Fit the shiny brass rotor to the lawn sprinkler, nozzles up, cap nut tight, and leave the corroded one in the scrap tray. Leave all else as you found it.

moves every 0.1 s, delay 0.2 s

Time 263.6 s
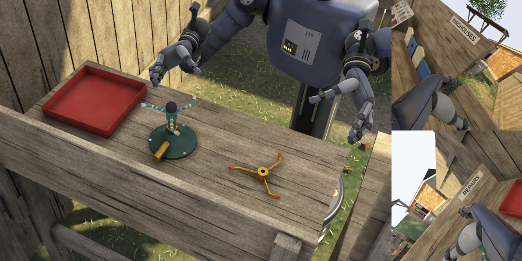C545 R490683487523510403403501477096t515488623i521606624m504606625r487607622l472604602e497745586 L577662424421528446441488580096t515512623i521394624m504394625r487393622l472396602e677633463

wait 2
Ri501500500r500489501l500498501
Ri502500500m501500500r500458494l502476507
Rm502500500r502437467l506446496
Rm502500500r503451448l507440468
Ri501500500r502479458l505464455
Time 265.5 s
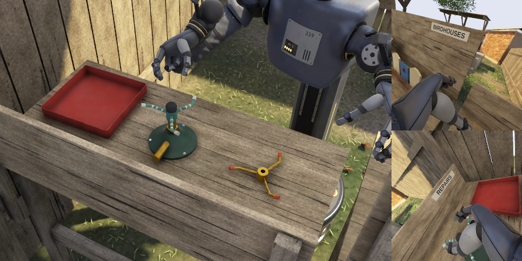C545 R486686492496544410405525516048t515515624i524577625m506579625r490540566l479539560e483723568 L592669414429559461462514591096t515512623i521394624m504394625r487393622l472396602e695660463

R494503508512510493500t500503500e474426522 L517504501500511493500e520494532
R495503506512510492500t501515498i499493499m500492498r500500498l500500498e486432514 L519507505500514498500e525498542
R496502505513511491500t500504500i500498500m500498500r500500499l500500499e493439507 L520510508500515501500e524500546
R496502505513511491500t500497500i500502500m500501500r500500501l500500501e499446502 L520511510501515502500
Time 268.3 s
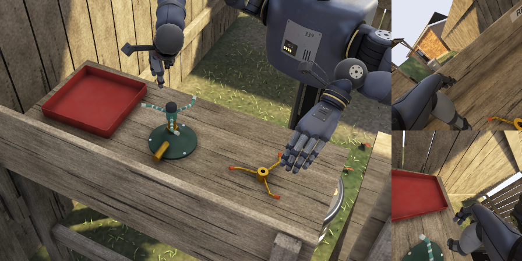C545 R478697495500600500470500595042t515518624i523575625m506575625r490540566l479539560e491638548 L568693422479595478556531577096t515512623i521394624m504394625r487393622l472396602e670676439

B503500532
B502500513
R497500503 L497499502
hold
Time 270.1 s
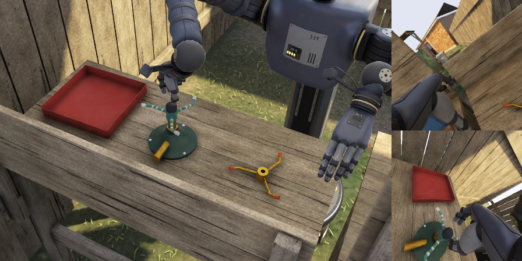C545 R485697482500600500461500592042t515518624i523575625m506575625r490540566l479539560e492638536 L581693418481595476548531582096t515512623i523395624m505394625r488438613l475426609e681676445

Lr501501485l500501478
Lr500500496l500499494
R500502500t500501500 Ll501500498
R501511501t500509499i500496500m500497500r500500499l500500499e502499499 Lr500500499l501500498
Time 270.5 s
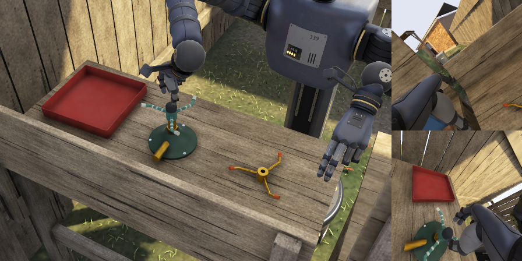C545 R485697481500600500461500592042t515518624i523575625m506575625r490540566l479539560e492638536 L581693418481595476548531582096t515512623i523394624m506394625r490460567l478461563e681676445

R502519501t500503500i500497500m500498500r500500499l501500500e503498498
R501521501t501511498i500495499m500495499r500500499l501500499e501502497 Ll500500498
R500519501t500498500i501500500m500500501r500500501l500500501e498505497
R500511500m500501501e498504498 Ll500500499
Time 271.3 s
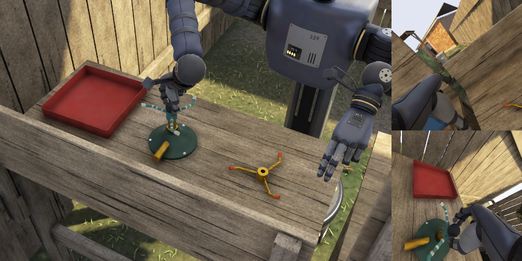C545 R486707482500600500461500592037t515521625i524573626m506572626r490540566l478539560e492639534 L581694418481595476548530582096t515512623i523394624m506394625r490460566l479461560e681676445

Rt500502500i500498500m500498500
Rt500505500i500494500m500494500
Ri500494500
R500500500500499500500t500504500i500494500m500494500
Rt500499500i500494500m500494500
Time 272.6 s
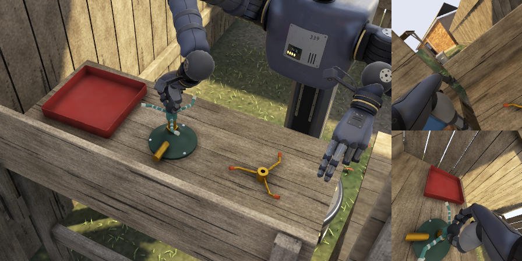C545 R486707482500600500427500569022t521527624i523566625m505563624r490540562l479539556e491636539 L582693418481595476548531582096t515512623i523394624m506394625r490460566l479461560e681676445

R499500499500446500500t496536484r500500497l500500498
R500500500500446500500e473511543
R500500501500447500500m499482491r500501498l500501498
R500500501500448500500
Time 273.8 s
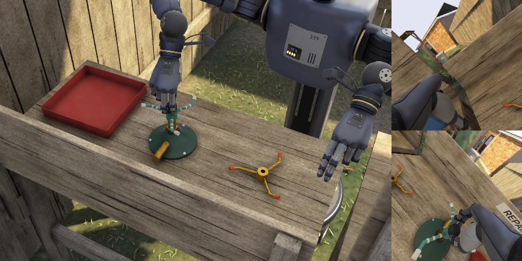C545 R486707482499600500495500400022t514527624i524565625m505565625r490543556l478542551e468657584 L581693418481595476548531582096t515512623i523394624m506394625r490460566l479461560e681676445

R500500500501456500500e491536483
R499500501501453500500
R500500501500450500500
R500500500500448500500
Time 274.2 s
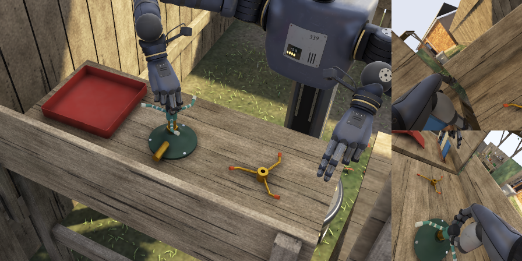C545 R486707482500600501557501418023t514528624i524565625m505565625r490543556l478542551e465670577 L581693418481595476548531582096t515512623i523394624m506394625r490460566l479461560e681676445

R500500500500447500500e506502453
R500500500500446500500e510497450
R500500500500446501500e514494451
R501500501500450501500
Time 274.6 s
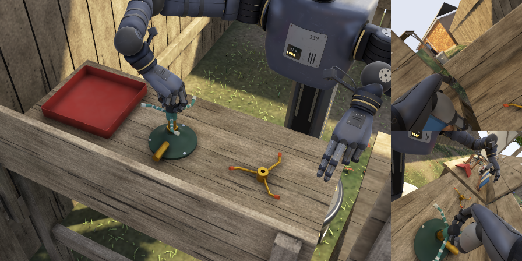C545 R485707482501600500599499483022t514527624i524565625m505565625r490543556l478542551e467672558 L581693418481595476548531582096t515512623i523394624m506394625r490460566l479461560e681676445

R501500501500458501500
R501500500501465501500e515487473
R501500500500467501500e518467478
R501500500500466501500e524455480
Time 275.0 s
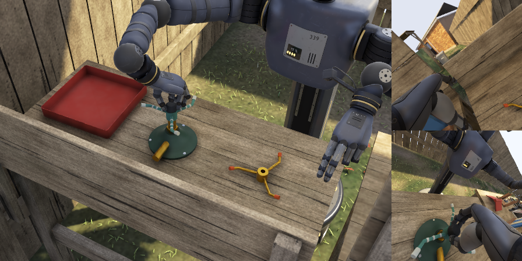C545 R485707482501600500589499546022t514527624i524564625m505565625r490543556l478542551e474669543 L581694418481595476548530582096t515512623i523394624m506394625r490460566l479461560e681676445

R501500500500465501500e528455481
R500500501500468501500e526464484
R500500501500480501500
hold
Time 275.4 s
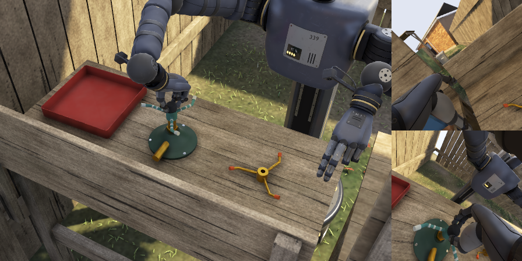C545 R486707482501600500556499583023t515527624i524565625m505564625r490543556l478542551e484652535 L581693418481595476548531582096t515512623i523394624m506394625r490460566l479461560e681676445

hold
R500500501500500501500
Rt503528490i498485495m500487495
Rt501510498i499495499m500495499
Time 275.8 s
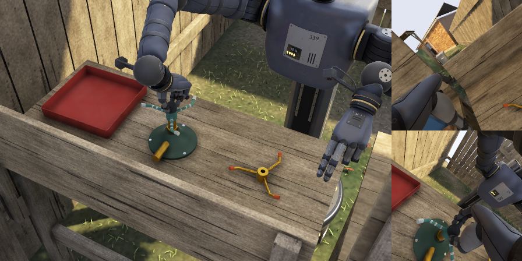C545 R486707482501600500550500586023t515527624i524565625m505564625r490543556l478542551e485651534 L581693418481595476548531582096t515512623i523394624m506394625r490460566l479461560e681676445

Rt500499500i500501500m500501500
R500500501500501500500t500498500i500502500m500502500
R500500500500503500500t500498500i500503500m500503500
R500500500500510500500t500497500i500504500m500504500
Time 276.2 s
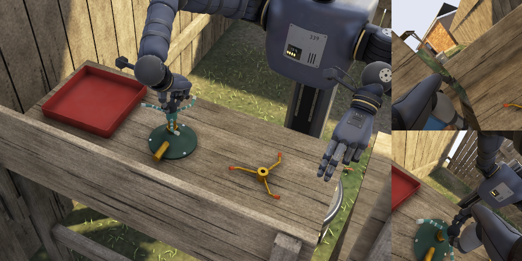C545 R486706482500600500551500586027t515524624i524566625m505566625r490543556l478542551e485650534 L581693418481595476548531582096t515512623i523394624m506394625r490460566l479461560e681676445

R500500500500519501500t500497500i500504500m500504500r500499502l500498503
R500500501499534500500t500498500m501503500r500498506l500499503e483509518
R499500501499546500500t501500500r500499504l501498505
R498501501500552500500t500501500l501499503e474515538
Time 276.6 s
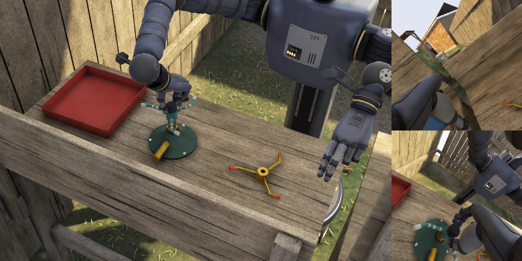C545 R486706482500600500574500567035t515521624i524571626m505571625r490541559l478541553e482652538 L582693418481595476548531582096t515512623i523394624m506394625r490460566l479461560e681676445

R500500501500553499500r500500502e473518544
R500499501499553499500l500500502e476516550
R500499500499553500500r500500502
R500499500499553500500r500500502l500500502
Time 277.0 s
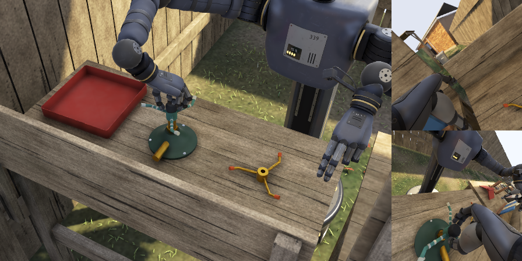C545 R485707482500600500600500496034t515522624i524571626m506571625r490541562l478540556e471659556 L581693418481595476548530582096t515512623i523394624m506394625r490460566l479461560e681676445

R500499500499553500500r500500502e496491549
R501500501499552500500r500500502l500500501
R501500501499551500500l501500501
R501499500499546500500r500499501e508479526
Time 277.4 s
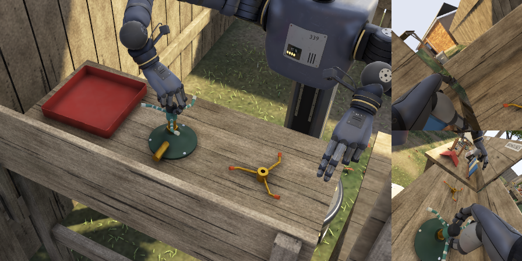C545 R485707482500600501567501426034t515522624i524571626m506571625r490541565l478540558e468656576 L581693418481595476548530582096t515512623i523394624m506394625r490460566l479461560e681676445

R501499500499542500500r500499501
R501499500500539500500e515468508
R500500500500537499500
R500500500500536500500e512478496
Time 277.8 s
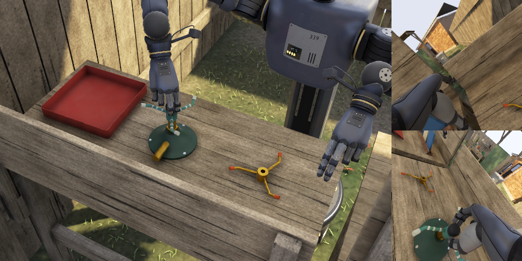C545 R486707482500600500508500400034t515522624i524571626m506571625r490540566l479540559e473645584 L581693418481595476548531582096t515512623i523394624m506394625r490460566l479461560e681676445

R500500500500537500500e505492491
R500499499500540500500e500500484
R500500499500544500500e497504476
R500500499499548500500e498504466
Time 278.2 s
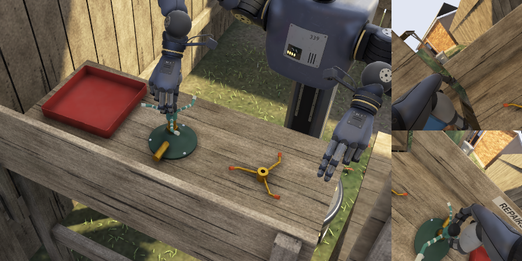C545 R486707482500600501454501411034t515522624i524571626m506571625r490540566l479540559e476640580 L581693418481595476548531582096t515512623i523394624m506394625r490460566l479461560e681676445

R500500499500551500500
R500500499500553500500
R501500500500553500500
R501500500500553500500e523490454
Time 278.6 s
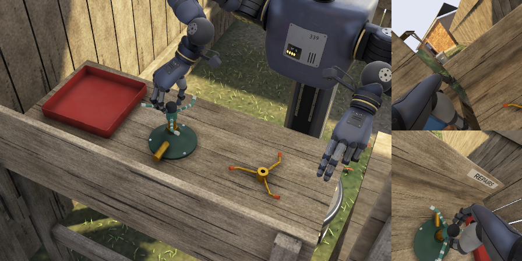C545 R485707482500600500406500466034t515522624i524571626m506571625r490540566l479540559e479638563 L581693418481595476548531582096t515512623i523394624m506394625r490460566l479461560e681676445

R500501500501554499500
R500500500501554499500e520500460
R501501500500553499500e520501464
R501500500500552500500
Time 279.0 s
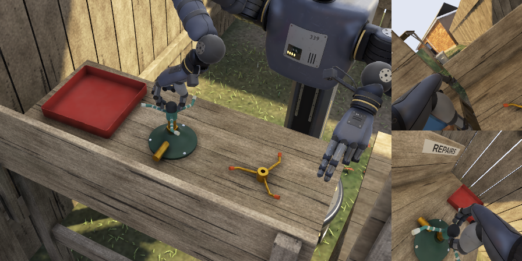C545 R485706482500600500410500544034t515522624i524571626m506571625r490540566l479540559e488636545 L581693418481595476548531582096t515512623i523394624m506394625r490460566l479461560e681676445

R500500500500551500500
R499500500500535500500e504509485
hold
R500500501500502500500
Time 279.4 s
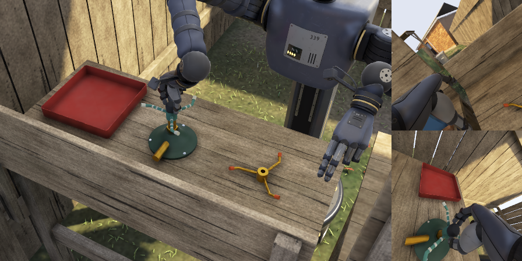C545 R486707482500600500459500591034t515522624i524571626m506571625r490540566l479540559e492639535 L581694418481595476548531582096t515512623i523394624m506394625r490460566l479461560e681676445

hold
Rt500502500i500497500m500497500
Rt500505500i500494500m500495500
R500500500500499500500m500495500
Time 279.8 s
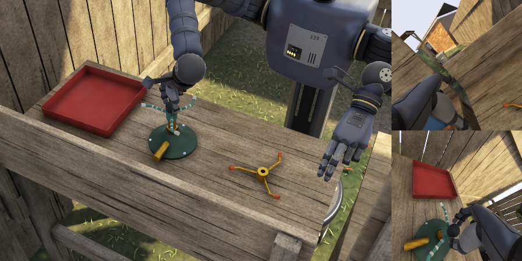C545 R486707482500600500461500592033t515522624i524570626m506570625r490540566l479540559e492639534 L582693418481595476548531582096t515512623i523394624m506394625r490460566l479461560e681676445

Rt500504500i500494500m500495500
R500499500500498500500t501500500i500498500m500499500
R500499500500495500500t501512497i499493498m500495498r500500499
R500500500500490500500t502527491i498487495m499488494r500500497l500500498
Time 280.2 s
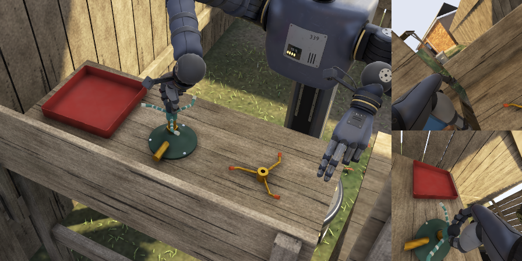C545 R485707482500600500460500591027t515524625i524566626m506566626r490540566l479540559e492639534 L581693418481595476548531582096t515512623i523394624m506394625r490460566l479461560e681676445

R500500500500475500500t504539483i497480492m499482491
R500499500500457500500t504537484r500500497l501500497e495488520
R500499501500448500500t504537484m500482492r500500497
R500499501500447500500r500500497l501500498
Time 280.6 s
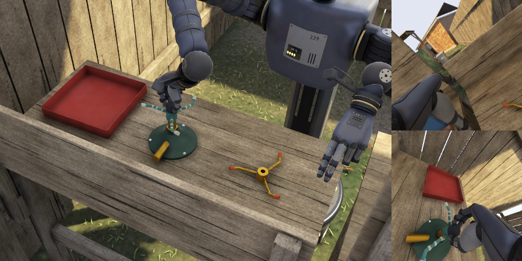C545 R486707482500600500428500570022t515527624i525564625m505565625r490540563l479540557e491636539 L581694418481595476548530582096t515512623i523394624m506394625r490460566l479461560e681676445

R500499501500447500500r500500497l500500498e483496538
R500499500500447500500e475509542
R500499500500447500500r500501497l500500498
R500499500500447500500
